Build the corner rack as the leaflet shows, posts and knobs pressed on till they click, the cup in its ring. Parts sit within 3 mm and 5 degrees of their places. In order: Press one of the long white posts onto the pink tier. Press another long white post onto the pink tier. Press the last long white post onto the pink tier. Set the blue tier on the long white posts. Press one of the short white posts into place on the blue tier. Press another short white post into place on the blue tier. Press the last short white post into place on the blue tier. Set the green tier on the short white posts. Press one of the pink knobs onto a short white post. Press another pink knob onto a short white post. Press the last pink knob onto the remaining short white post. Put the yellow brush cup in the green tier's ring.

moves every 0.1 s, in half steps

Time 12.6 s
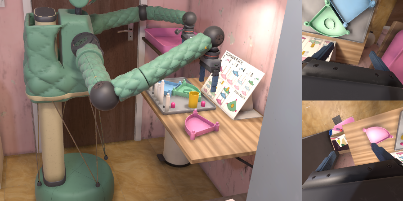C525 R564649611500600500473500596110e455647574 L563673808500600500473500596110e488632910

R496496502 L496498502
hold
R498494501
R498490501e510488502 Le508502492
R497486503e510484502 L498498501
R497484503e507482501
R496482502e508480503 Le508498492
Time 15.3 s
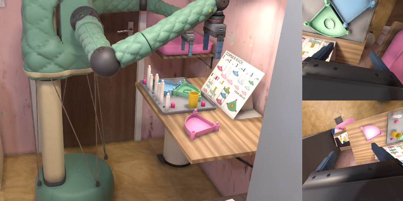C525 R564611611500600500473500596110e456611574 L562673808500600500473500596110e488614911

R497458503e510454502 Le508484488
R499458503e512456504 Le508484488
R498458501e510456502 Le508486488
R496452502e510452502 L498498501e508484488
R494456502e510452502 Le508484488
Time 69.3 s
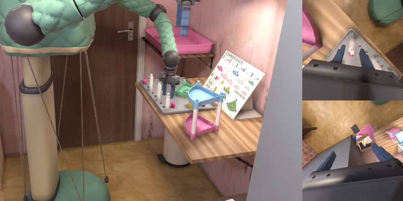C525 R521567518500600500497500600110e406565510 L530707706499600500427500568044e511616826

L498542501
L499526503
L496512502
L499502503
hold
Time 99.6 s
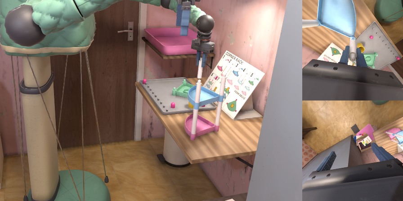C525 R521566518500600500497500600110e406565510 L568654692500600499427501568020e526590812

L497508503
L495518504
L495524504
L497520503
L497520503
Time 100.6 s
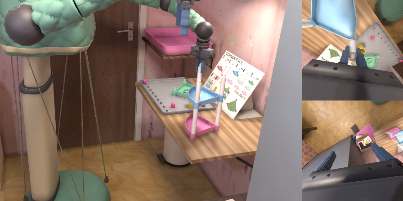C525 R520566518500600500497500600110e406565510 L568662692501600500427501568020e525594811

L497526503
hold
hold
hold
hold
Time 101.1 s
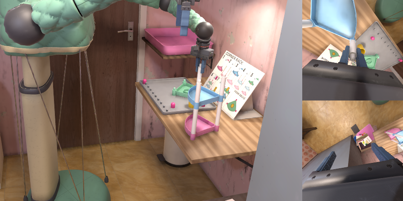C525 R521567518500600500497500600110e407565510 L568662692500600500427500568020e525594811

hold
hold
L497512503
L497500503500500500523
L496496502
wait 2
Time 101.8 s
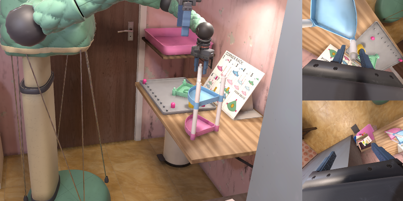C525 R522567518500600500497500600110e406565510 L568663692500600500427500568043e525594811

hold
hold
L497496503
hold
hold
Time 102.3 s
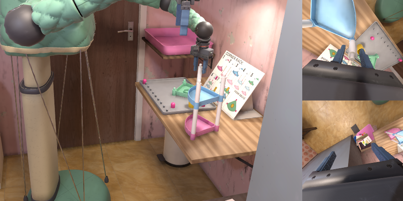C525 R521566518500600500497500600110e406565510 L568662692500600500427500568043e525594812

hold
hold
L496466502
L498434505500502500500
L510422520499512498500
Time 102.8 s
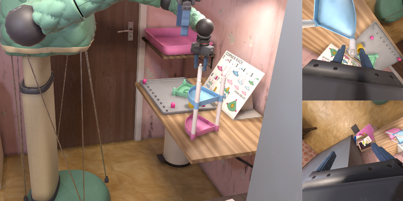C525 R521566518500600500497500600110e406565510 L568656692500600500427500568043e526591812

L519438540500524500500
L522472564500534500500
L519500583500538500484
L510530591500540500500
L501544586500540500500
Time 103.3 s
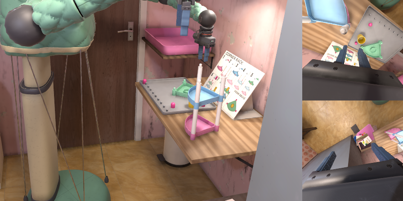C525 R521566518500600500497500600110e406565510 L573651708501600499449501586027e522586825

L492556579500540500500
L489562572500540500500
L485564569500540500500
L484568567500540500500
L484568565500540500500
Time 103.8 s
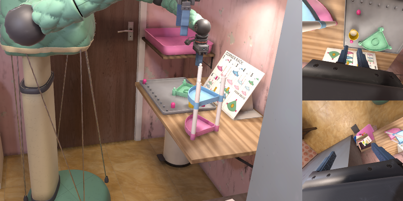C525 R521566518500600500498500600110e406565510 L570668726500600499483501599027e513591838

L482572566502540499500
L480572560500540500500
L479572559500540500500
L479574559500540500500e480520519
L478574557500540500500e481520517
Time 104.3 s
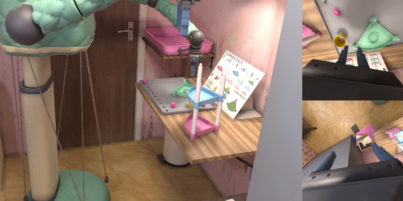C525 R521566518500600500497500600110e406565510 L565687742500600500519500598027e505596848

L477574555500540500500e484518513
L478574550500538500500
L480568545500528500500
L480560541500516500500
L485544528499506498500
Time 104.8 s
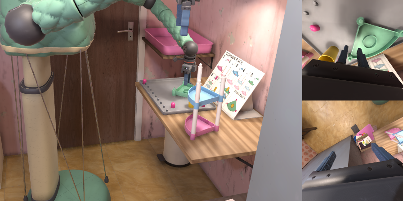C525 R521566518500600500497500600110e406565510 L560706754499600500545501589027e499601853

L489532520
L494514511
L498502505500500500500
hold
hold
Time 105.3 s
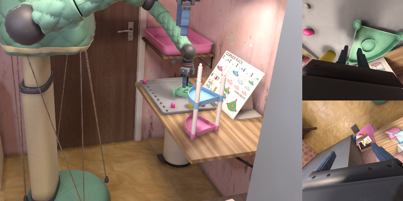C525 R521567518500600500497500600110e406565510 L559710756500600500546500589027e497602854

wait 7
L498498501
hold
hold
hold
L499524503
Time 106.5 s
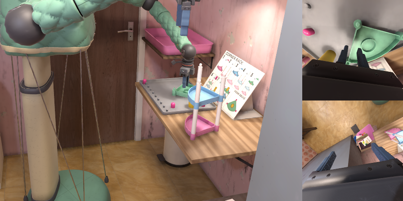C525 R521566518500600500497500600110e406565510 L559710756500600500546500589027e497602854

L501550502502502499500
L498564501
L500554500
L498542501
L496528502
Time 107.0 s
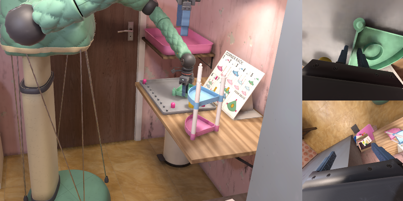C525 R521567518500600500497500600110e406565510 L560724756500600501547500588027e498609850

L496510502
hold
hold
L498498501500500500472
hold
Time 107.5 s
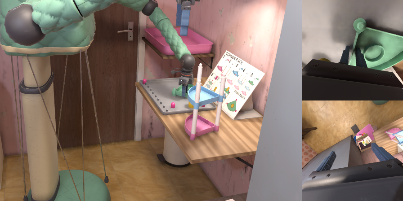C525 R521566518500600500497500600110e406565510 L559725756500600501547500588009e498610849

hold
hold
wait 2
L498474501500498500500
L497450499500494500500
L497434488499480498500
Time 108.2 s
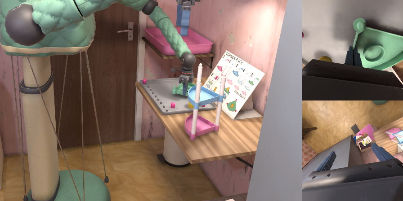C525 R521566518500600500497500600110e406565510 L560721755500600500545500589001e498608850

L492436480500466500500
L490438472500460500500
L492442471500460500500
L493442468500460500500
L493440468500458500500
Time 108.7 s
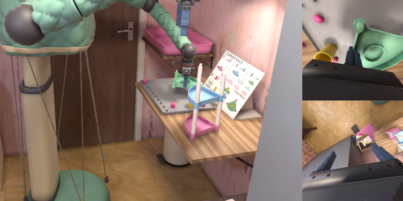C525 R521567518500600500497500600110e406565510 L558706748500600500514500599001e499605851

L493440468500458500500
L494442470500460500500
L495442467500460500500
L495442467500458500500e521490478
L494444466500458500500
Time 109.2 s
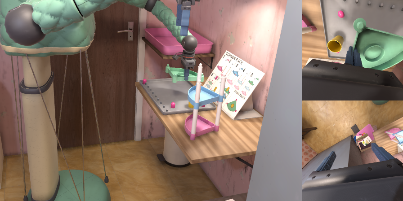C525 R521566518500600500497500600110e406565510 L557691740500600500476500597001e502603849

L496444465500460500500
L496444465500460500500
L498442464500458500500
L496444465500458500500
L498446464500460500500
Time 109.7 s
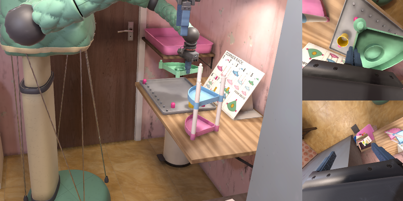C525 R521567518500600500497500600110e406565510 L557678730500600500443500582001e506601844

L500446463500460500500
L500446463500460500500
L501446461500460500500
L501446461500460500500
L502446458500458500500
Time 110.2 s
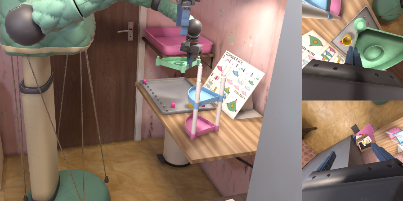C525 R521567518500600500497500600110e406565510 L558664720500600500417500556001e511599837

L502448458500458500500
L505450459500458500500
L507450458500460500500
L508450456500460500500
L509452455500460500500
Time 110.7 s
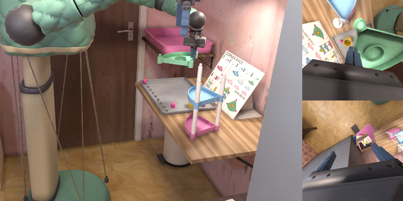C525 R521566518500600500497500600110e406565510 L560652708500600500403500523001e517597828

L511456454500458500500
L513456453500458500500
L515458453500460500500
L517462452500460500500
L520466448499460498500
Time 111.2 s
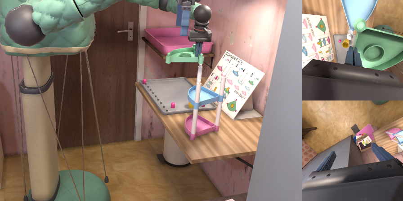C525 R521567518500600500497500600110e406565510 L564642696499600500401499486001e523595816

L522470450499458498500
L526476448500458500500
L531482448500460500500
L533490449499460498500
L537498452499462498500
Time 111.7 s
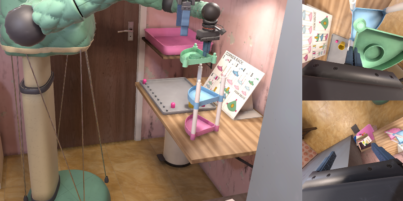C525 R521567518500600500497500600110e406565510 L572638682500600500413500451001e529594801

L540512455500474500500
L541520459
L532524472
L521520483
L508510494
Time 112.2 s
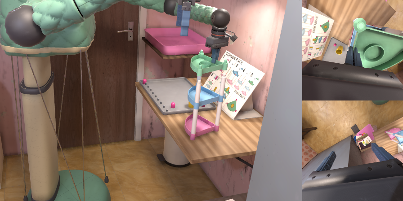C525 R521567518500600500497500600110e406565510 L582643673499600501419500441001e531596789

hold
hold
hold
hold
hold
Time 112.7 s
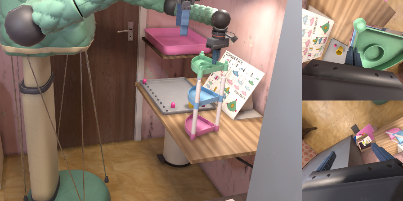C525 R521566518500600500497500600110e406565510 L582643672500600500419500442001e531596789

hold
hold
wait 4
L497496503
hold
hold
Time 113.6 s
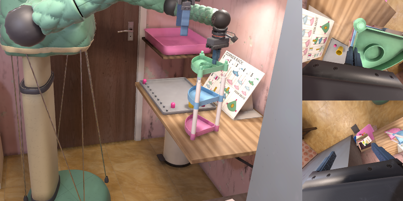C525 R521567518500600500497500600110e406565510 L582643672500600501419500442001e531596789

hold
L496506502497498499500
L496516500
L494522500
L496518502
L497516503
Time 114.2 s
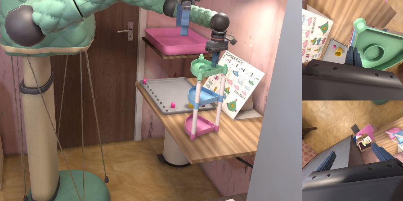C525 R521566518500600500497500600110e406565510 L582648672500600500419500441001e530598789

L497516503
L496516502
L498514501
hold
L497500503
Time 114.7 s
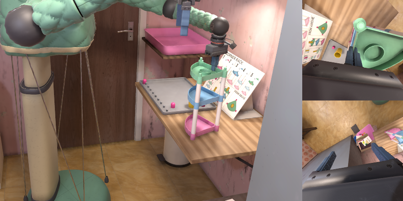C525 R521567518500600500497500600110e406565510 L582652672500600500419500441001e530600789

hold
hold
hold
L499498503500500500526
hold
hold
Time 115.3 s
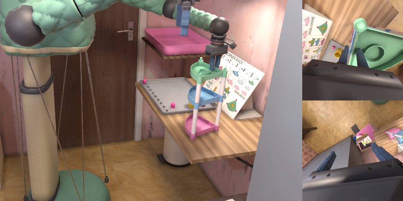C525 R521567518500600500497500600110e406565510 L582652672500600500419500441027e530600789

L496496502
L494480502
L495450504
L485430521500502500500
L463432548500506500500
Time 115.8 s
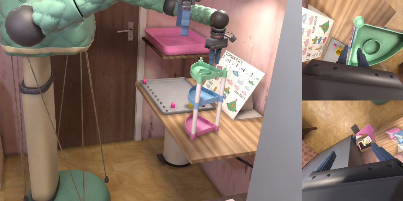C525 R521567518500600500497500600110e406565510 L580643675500600500419500442027e530596791

L447452576500506500500
L439474593500506500500
L436496600500506500506
L434514601501508502500
L435524599501508502500
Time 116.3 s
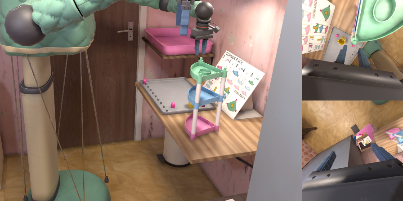C525 R521566519500600500497500600110e406565510 L564640698501600500415501447033e524595815

L435532599501506502500
L437538598501506502500
L438542597501506502500
L440544596498508501500
L441546594498508501500
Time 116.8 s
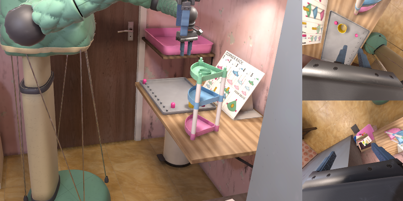C525 R521566518500600500497500600110e406565510 L549650722501600499412500452033e509600840

L440550596500506500500
L443552593501506502500
L444554590501506502500
L444556590500506500500
L444558590500506500500
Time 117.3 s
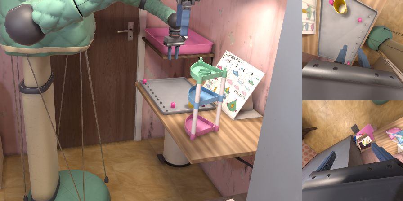C525 R521567518500600500497500600110e406565510 L534665745500600499410500457033e490603861

L445560592500508500500
L446560589500508500500e429496558
L446562589500506500500e428492556
L449560586500506500500
L448564589500506500500
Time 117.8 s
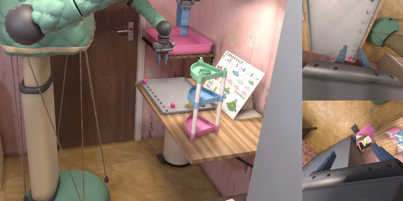C525 R521566518500600500497500600110e406565510 L521681767500600499407500463033e468602878

L447566587500506500500
L447568587500506500500
L450566583500508500500
L451568585500508500500
L452568583500506500500
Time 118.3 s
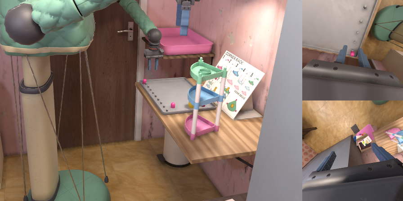C525 R521566518500600500497500600110e406565510 L508699789500600499405500469033e448599889

L454570582500504500500e447484524
L460562571
L464554560
L472542546500502500500
L480532534
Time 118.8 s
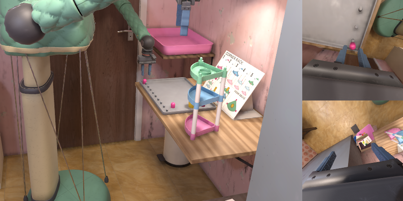C525 R521566518500600500497500600110e406565510 L499713804500600499404500471033e436596894

L489520520
hold
hold
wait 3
L498500501
hold
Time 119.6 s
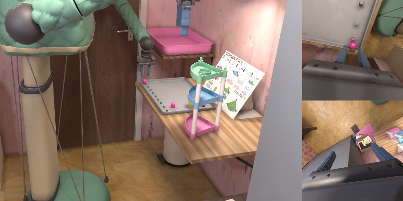C525 R521566518500600500497500600110e407565510 L498715806500600500404500471033e435596894

hold
hold
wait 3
L500520500502498499500
L500540500
L498546501
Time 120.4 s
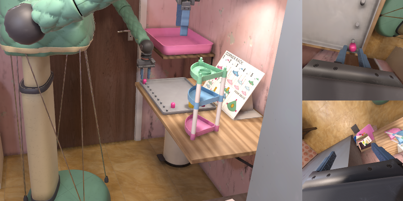C525 R521566518500600500497500600110e406565510 L499721805500600500405500470033e436599893

L499538503
L499530503
L498520501
hold
hold
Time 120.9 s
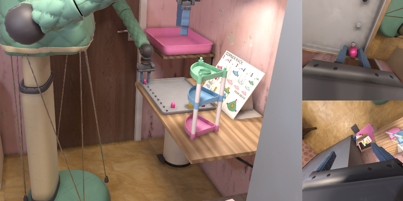C525 R521566518500600500497500600110e406565510 L499726805500600500405500470033e438602891

L499498503
L499500503500500500466
hold
hold
hold
hold
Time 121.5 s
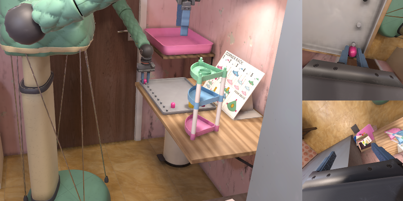C525 R521566518500600500497500600110e407565510 L499727805500600500405500470024e438602891

hold
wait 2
L498474501
L500448496499502498500e500476506
L504428472499506498500
L507424445500510500500
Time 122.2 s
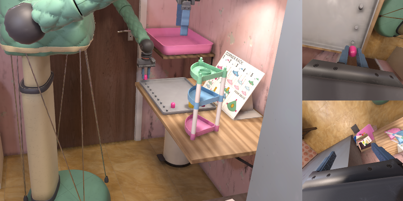C525 R521566518500600500497500600110e406565510 L500716802501600500404501472024e437598893

L514422425501514502500
L519424416500514500500
L520426412498514501500
L520428412498514501500e572514466
L523430410500514500500
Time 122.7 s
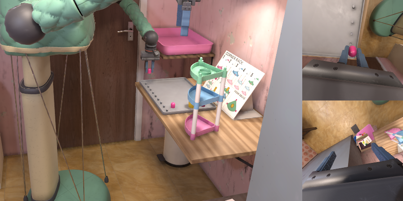C525 R521567518500600500497500600110e407565510 L505697780500600500401500485024e450601888

L524430406500514500500
L524434406500514500500
L526436405500516500500
L528438402500516500500e600514433
L528440402500514500500
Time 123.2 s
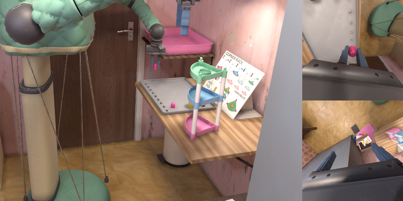C525 R521567518500600500497500600110e406565510 L513681755500600501400500498024e472605874

L527442404500514500500
L528440400498514501500
L529444403498514501500
L532446400499514498500
L530450401499514498500e588494405
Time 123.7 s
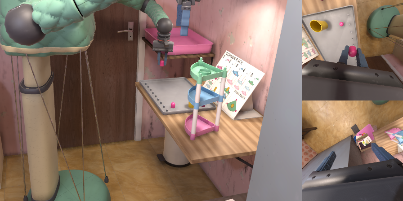C525 R521567518500600500497500600110e406565510 L521667729500600500401500510024e495607855

L532450400499514498500
L534448399500514500500
L534452399500514500500
L535452397497516499500
L534456399497516499500
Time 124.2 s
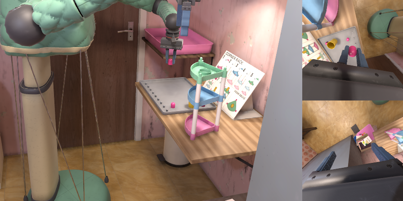C525 R521567518500600500497500600110e406565510 L531655702500600500403500523024e514604830

L536454399499514498500
L536458399500514500500
L538460398500514500500
L538462398500514500500
L539462395499514498500
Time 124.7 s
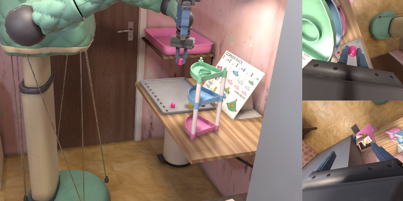C525 R521567518500600500497500600110e406565510 L541646675500600501406500535024e527599804

L539462395497514499500
L538466398497514499500
L540468399499514498500
L540470399499512498500
L537476407499508498500
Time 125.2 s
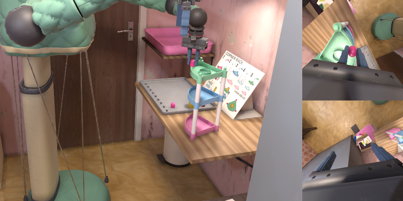C525 R521567518500600500497500600110e406565510 L553638648500600500411500546024e533592776

L535480416
L527486435
L520492455
L514496470
L507496486
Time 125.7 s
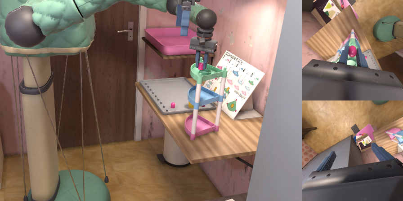C525 R521567518500600500497500600110e406565510 L559636634500600500412500547024e534589760

L500496496
hold
hold
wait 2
L497496503
L495496504
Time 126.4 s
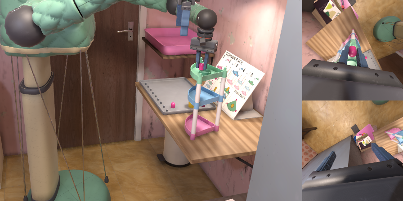C525 R521567518500600500497500600110e406565510 L559636633501600500412500547024e534588759

hold
hold
hold
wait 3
L496506502
L496516502
